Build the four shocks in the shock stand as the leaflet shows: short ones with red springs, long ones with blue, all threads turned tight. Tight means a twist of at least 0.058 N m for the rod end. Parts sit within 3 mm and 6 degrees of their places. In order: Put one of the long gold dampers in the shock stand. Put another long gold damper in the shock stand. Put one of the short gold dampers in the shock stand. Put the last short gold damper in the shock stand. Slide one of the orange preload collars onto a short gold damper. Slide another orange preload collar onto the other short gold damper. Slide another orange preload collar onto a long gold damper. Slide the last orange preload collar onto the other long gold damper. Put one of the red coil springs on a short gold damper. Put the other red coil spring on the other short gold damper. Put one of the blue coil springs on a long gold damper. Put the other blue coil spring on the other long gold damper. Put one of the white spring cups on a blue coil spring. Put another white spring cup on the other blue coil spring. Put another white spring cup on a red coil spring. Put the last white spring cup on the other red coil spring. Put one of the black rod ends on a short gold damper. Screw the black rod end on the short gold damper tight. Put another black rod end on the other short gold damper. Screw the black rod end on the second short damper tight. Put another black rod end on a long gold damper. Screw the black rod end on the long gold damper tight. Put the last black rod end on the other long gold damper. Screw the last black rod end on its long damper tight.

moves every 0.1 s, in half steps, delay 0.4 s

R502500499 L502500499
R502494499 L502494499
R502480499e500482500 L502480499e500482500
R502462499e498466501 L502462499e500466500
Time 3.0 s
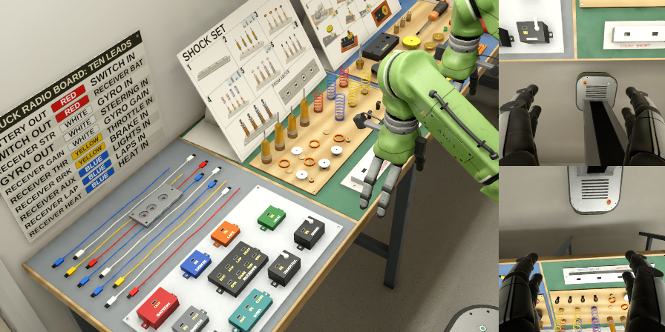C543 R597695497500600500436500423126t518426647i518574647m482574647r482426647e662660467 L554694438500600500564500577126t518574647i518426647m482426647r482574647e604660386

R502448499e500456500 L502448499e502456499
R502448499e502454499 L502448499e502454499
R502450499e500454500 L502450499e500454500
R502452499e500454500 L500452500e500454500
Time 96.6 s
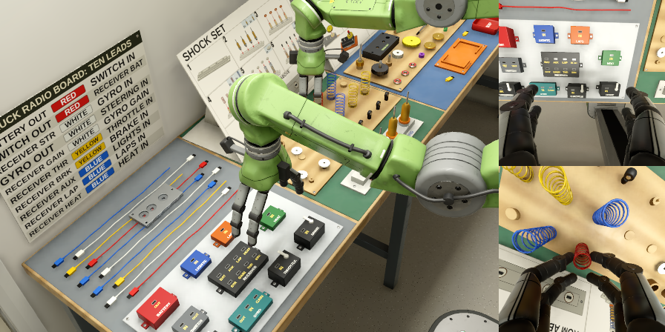C543 R523716540500600500487500401020t519483646i518519646m482511644r482488644e587631501 L494689421500600500561500579126t518574647i518426647m482426647r482574647e564646394

R506470499
R506460499
R506440494e509500492
R513426483501502497500e512508486
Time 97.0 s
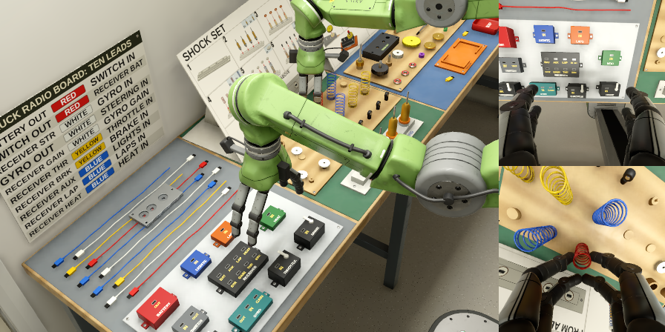C543 R523714540499600500487500401019t519483647i518518646m482506642r482493643e587632501 L494689421500600500561500579126t518574647i518426647m482426647r482574647e564646394

R525422464501506497500
R537430442499510498500
R549450423499512498500
R555468413499512498500
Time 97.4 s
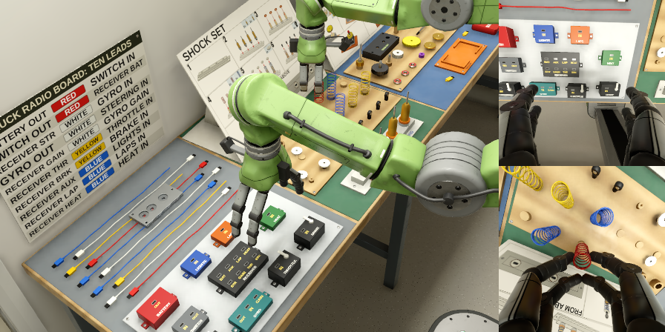C543 R524703539499600500487500401019t519483647i518518646m482506642r482493643e590633499 L494689421500600500561500579126t518574647i518426647m482426647r482574647e564645394

R560484410499512498500
R559488408499514498500
R557488409498514497500
R557488409498514497500
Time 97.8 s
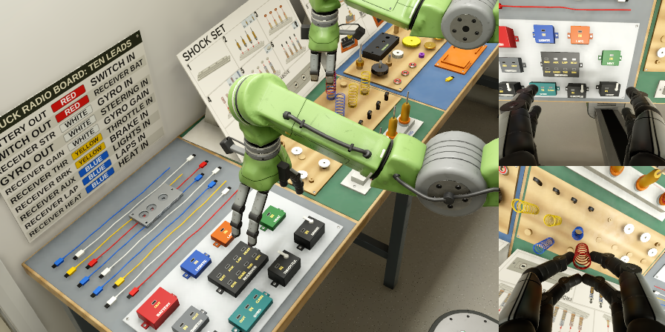C543 R532692525499600501479501402019t519483647i518518646m482506642r482493643e601641489 L494689421500600500561500579126t518574647i518426647m482426647r482574647e564645394

R557488409496514498500
R558490411496514498500e560504456 Le498502501
R546500430499510498500
R534510451499508498500
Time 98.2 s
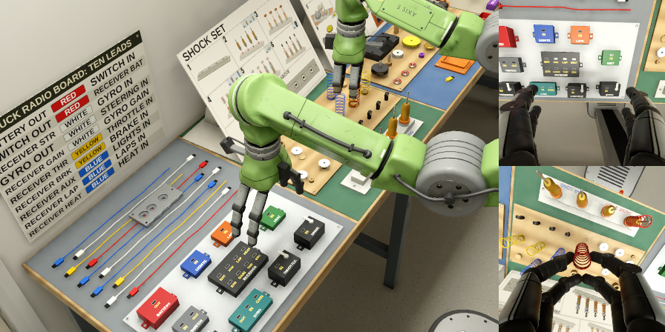C543 R544689507499600501470501405019t519483647i518518646m482506642r482493643e614647478 L494689421500600500561500579126t518574647i518426647m482426647r482574647e564645394

R518512475
R506506491
hold
R503500501499500498500
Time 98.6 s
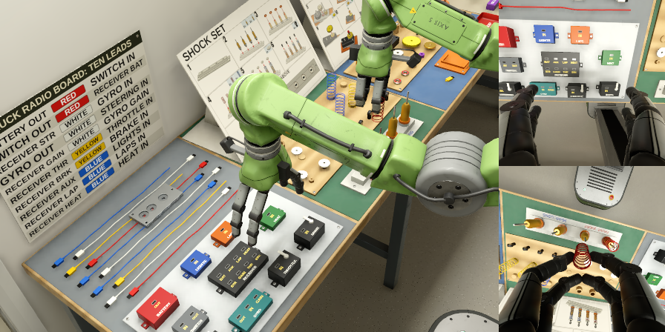C543 R554689493499600501462500407019t519483647i518518646m482506642r482493643e624649470 L494689421500600500561500579126t518574647i518426647m482426647r482574647e564645394

hold
hold
R503522501
R501546502501500502500
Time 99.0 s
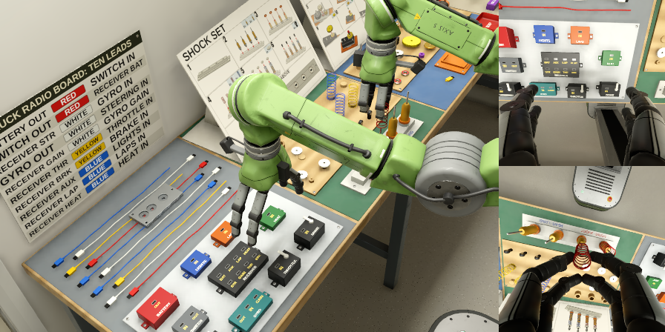C543 R554690492500600500462500408019t519483647i518518646m482506642r482493643e625649470 L494689421500600500561500579126t518574647i518426647m482426647r482574647e564645394

R501558502
R502552499
R502546499
R503540498
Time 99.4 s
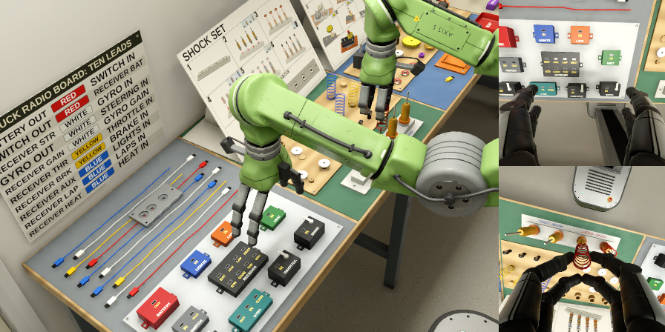C543 R554694492500600500462500408019t519483647i518518646m482506642r482493643e625652470 L494689421500600500561500579126t518574647i518426647m482426647r482574647e564646394

R504532500
R503526501
R503516501
hold
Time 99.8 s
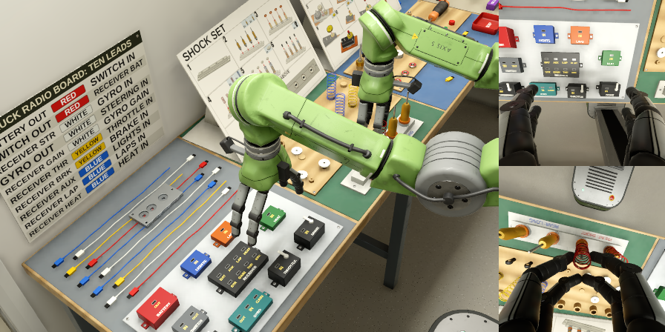C543 R554704492500600500462500408019t519483647i518518646m482506642r482493643e626657470 L494689421500600500561500579126t518574647i518426647m482426647r482574647e564645394

hold
R502498499
Rt500507498i500490497m500499500r500501500
Rt500502499i500496499
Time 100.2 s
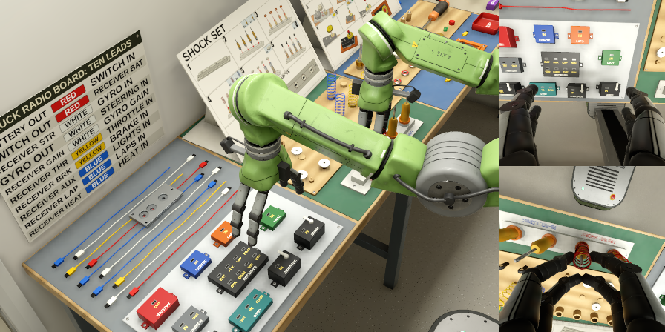C543 R554708492500600500462500408019t519483647i518518646m482506642r482493643e627659469 L494689421500600500561500579126t518574647i518426647m482426647r482574647e564645394

Rt500499500i500501500m500501500r500499500
Rt500499500i500501500m500501500
R503494501t500499500i500502500m500502500r500498500
R503472501t500498500i500502500m500503500r500497500
R501444502t500494500i500506500m500509501r500491501
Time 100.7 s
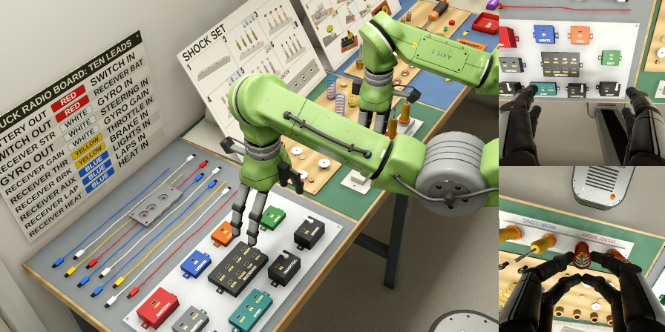C543 R554708492500600500462500408021t519482647i518519647m482507643r482492643e627659469 L494689421500600500561500579126t518574647i518426647m482426647r482574647e564645394

R495422515500502500500t500493500i500507500m500514503r500487503
R486416534500506500500i500504500m500514503r500487503
R474446565500512500500r500490503
R465488589500516500500m500506501r500494501
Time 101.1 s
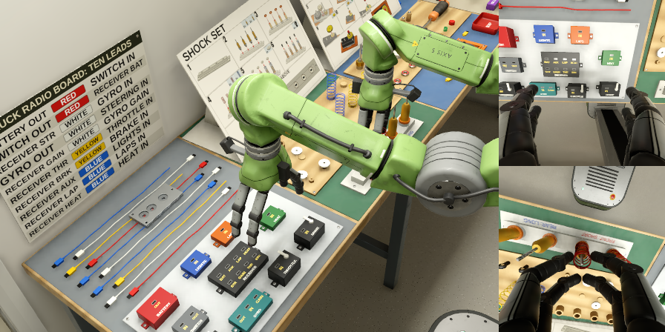C543 R554704492499600500462500408025t519480647i518521647m482509643r482490643e627656470 L494689421500600500561500579126t518574647i518426647m482426647r482574647e564645394

R461522601499518498500
R459534602500520500500
R460540599501518502500
R464538595501518502500
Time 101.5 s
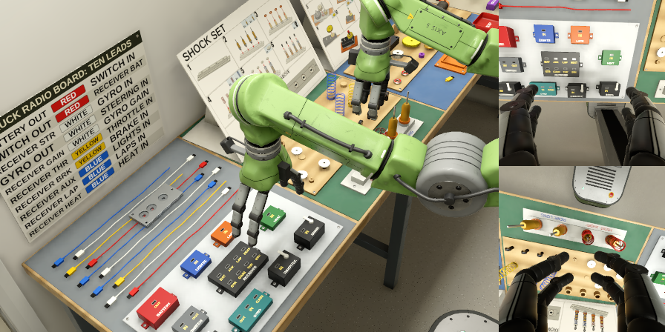C543 R550692501499600500456500410037t519474647i518526647m482523646r482476646e618650475 L494689421500600500561500579126t518574647i518426647m482426647r482574647e564646394

R472530580501516502500
R478522560502512503500
R487514533504506502500
hold
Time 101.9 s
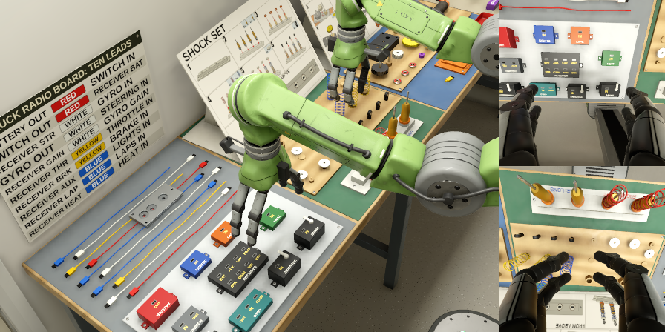C543 R541699522501600499445500416037t519474647i518526647m482525646r482474646e606648487 L494689421500600500561500579126t518574647i518426647m482426647r482574647e564646394

hold
R502498499501500502500
R502498499
R502502499e495512503
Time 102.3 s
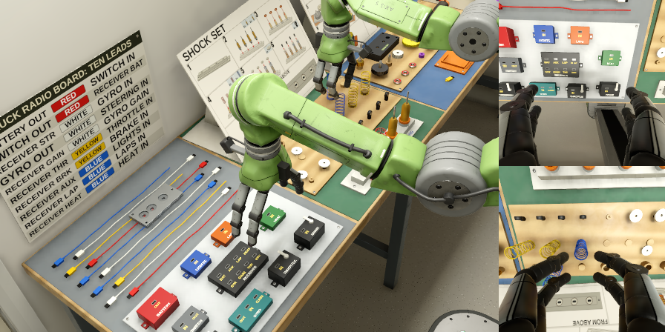C543 R537703533501600500439500421037t519474647i518526647m482525646r482474646e602646492 L494689421500600500561500579126t518574647i518426647m482426647r482574647e564646394

R502516499e498516501
R502530499e498512501
R500534500
R502534499
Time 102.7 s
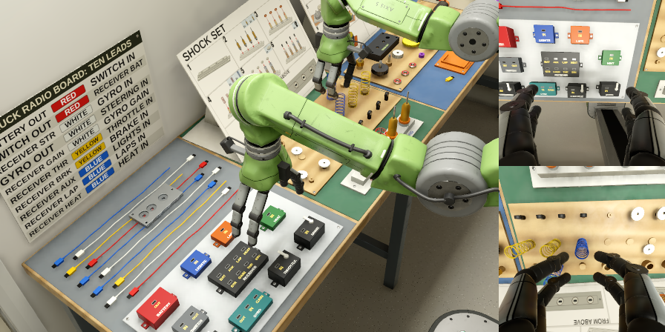C543 R537703533500600500439500421037t519474647i518526647m482525646r482474646e602647492 L494689421500600500561500579126t518574647i518426647m482426647r482574647e564646394

R502522499
hold
hold
hold
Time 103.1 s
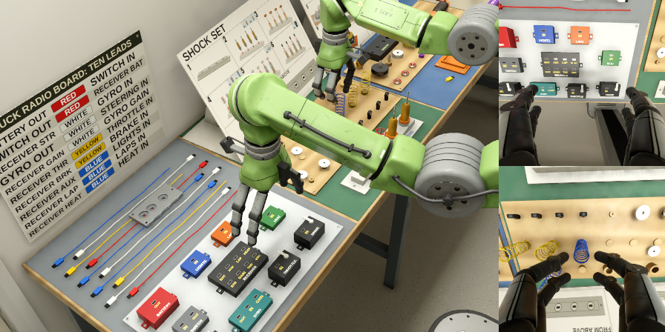C543 R536709533500600500439500421037t519474647i518526647m482525646r482474646e602649492 L494689421500600500561500579126t518574647i518426647m482426647r482574647e564646394

Rt500506500i500494500m500496501r500505501
Rt500511500i500489500m500490501r500511501
Rt500504499i500495499m500496499r500504499
Rt500507498i500489497m500489497r500511497
Rt500501500i500499500m500496500r500504500
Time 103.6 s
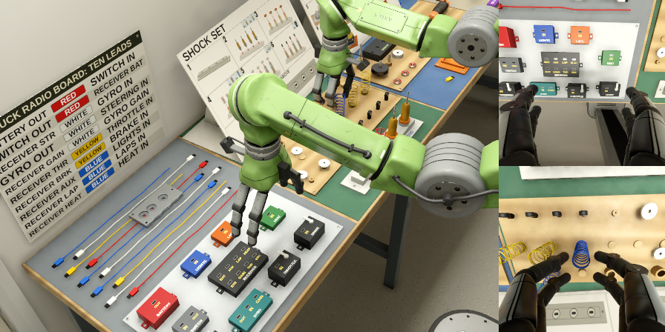C543 R536711533500600500439500421037t519474647i518526647m482525646r482474646e602649492 L494689421500600500561500579126t518574647i518426647m482426647r482574647e564646394

Rt500504500i500497500m500497500r500504500
Rt500507498i500492498m500495499r500506498
Rt500510496i500485495m500490496r500511495
R503494498r500509496
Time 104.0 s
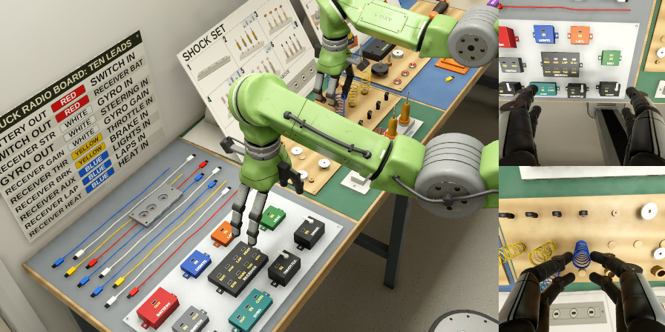C543 R536711533500600500439500421021t519481646i518518646m482516645r482484646e602650492 L494689421500600500561500579126t518574647i518426647m482426647r482574647e564646394

R503484498t500510496i500484494m500493497r500507497
R504474500t500510497r500503499
R504466500m500497499
R510454494
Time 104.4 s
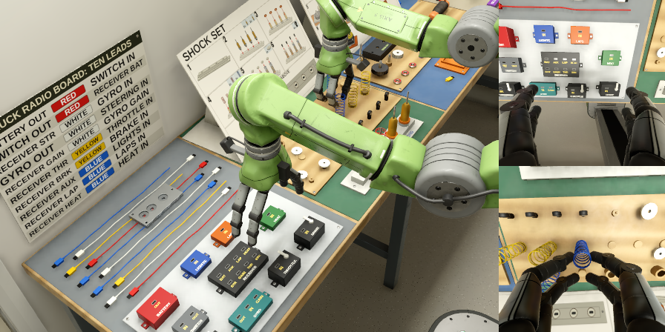C543 R536711533500600500439500421020t519483646i518519647m482509644r482492643e602650492 L494689421500600500561500579126t518574647i518426647m482426647r482574647e564646394

R519436481
R538430463t500509496i500486495m500498499
R556432445t500509497i500487496r500502500
R570436434m500499500r500501500
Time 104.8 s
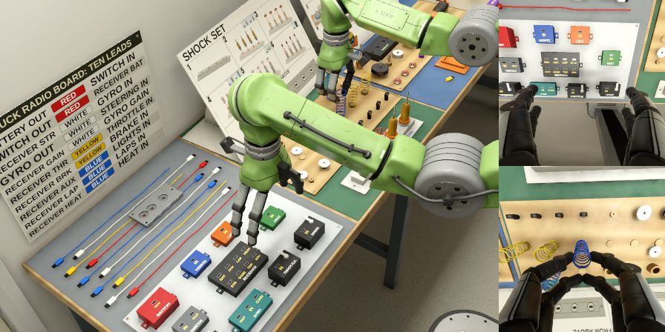C543 R537706533500600500439500421019t519483647i518518647m482507643r482494643e603648491 L494689421500600500561500579126t518574647i518426647m482426647r482574647e564646394

R572438430t500508497
R572440430
R571440431i500488496m500499500
R562458441r500500501
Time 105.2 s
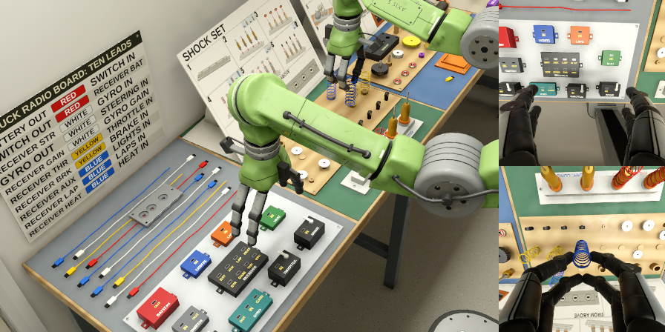C543 R545692525499600501439500421019t519483647i518518647m482507643r482494643e612649484 L494689421500600500561500579126t518574647i518426647m482426647r482574647e564646394

R547488455t500507497i500489496m500500499
R530510472
Rt500507498m500501500
Rm500499500r500501499
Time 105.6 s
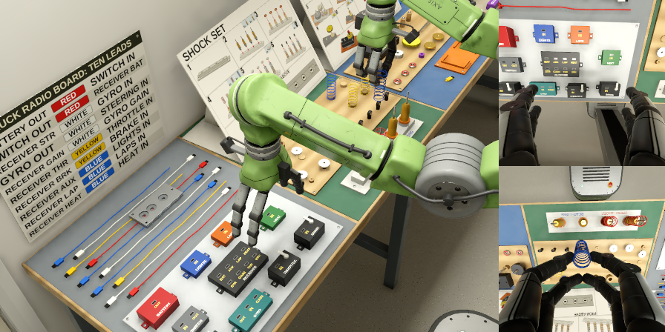C543 R560680511498600501439500421019t519483647i518518647m482508644r482494643e625645475 L494689421500600500561500579126t518574647i518426647m482426647r482574647e564646394

Rt500509497i500487495m500498499r500502498
Ri500488496
R503512498t500508497i500489496m500499500r500501499
R503534498
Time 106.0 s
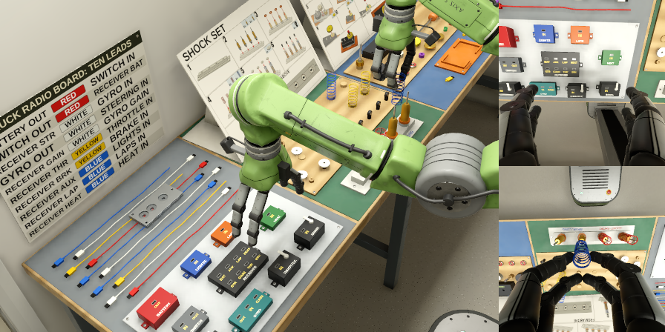C543 R565680506500600501439500421020t519482647i518518647m482508643r482493644e629645473 L494689421500600500561500579126t518574647i518426647m482426647r482574647e564646394

R502550499t500509497i500488496m500499500e503528498
R500556500e509522495
R500552500
R502544499
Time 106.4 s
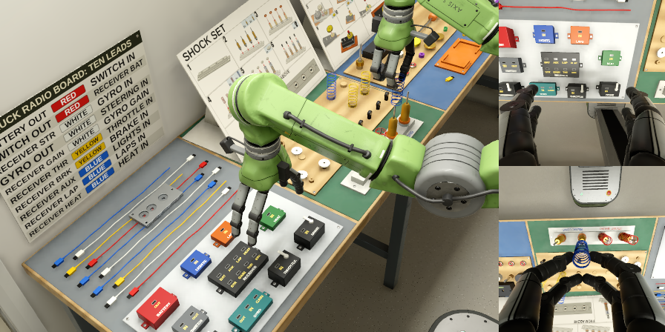C543 R564682506500600500439500421020t519482647i518518646m482508643r482493643e629648473 L494689421500600500561500579126t518574647i518426647m482426647r482574647e564646394

R502536499
R502542499
R503542498
R503534498
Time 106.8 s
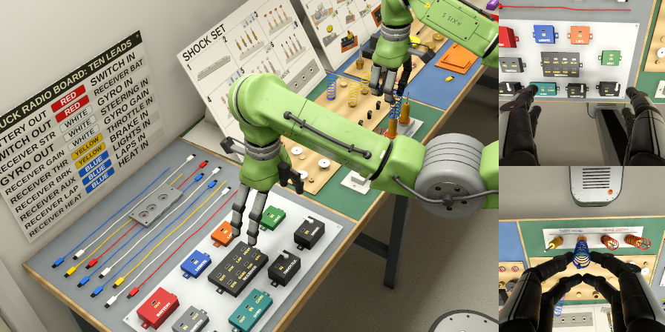C543 R564693506501600500439500421019t519482647i518518646m482508643r482493643e630653472 L494689421500600500561500579126t518574647i518426647m482426647r482574647e564646394

R502520499
hold
hold
hold
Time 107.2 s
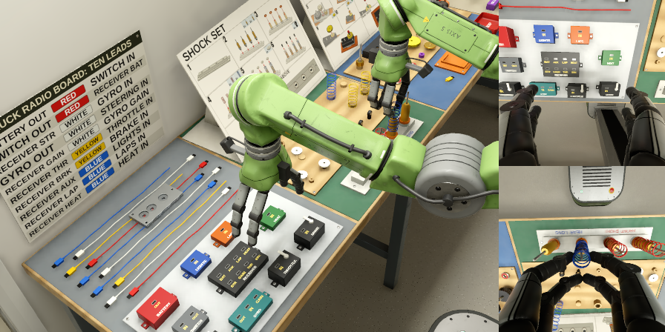C543 R564702506500600500439500421019t519482647i518518646m482508643r482493643e631657472 L494689421500600500561500579126t518574647i518426647m482426647r482574647e564646394

hold
Rt500506498i500491497m500499500
Rt500502499i500497499m500499500r500501500
Rt500499500i500501500m500501500r500499500
